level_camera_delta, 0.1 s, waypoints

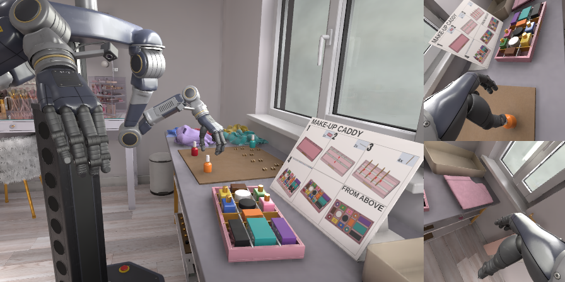R -196 130 411, 0 100 0, 68 0 -73, 96, tips 15 -12 123, 21 106 124, 4 106 125, -13 107 122, -28 104 102. L 2 289 1036, 0 100 0, -82 0 58, 56, tips 15 -11 125, 24 -81 125, 7 -82 125, -10 -40 66, -22 -39 60. Base. Camera 1143, 1 24 97, 100 -2 0

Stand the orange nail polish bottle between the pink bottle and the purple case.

R501501500500499500500 L490505530500508500501t500500500i500500500m500500500r500500500l500500500 B500500500
